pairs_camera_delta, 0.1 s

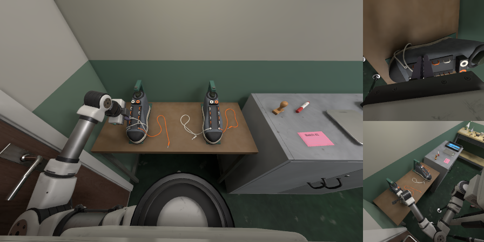R -289 -18 647, 2 24 97, 1 -97 24, 4. Base. Camera 601, 0 -63 -77

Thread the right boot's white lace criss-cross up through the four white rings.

position x=-11 y=+0 z=-1 rotation rx=+0.0 ry=-0.1 rz=+0.1 grip=-4
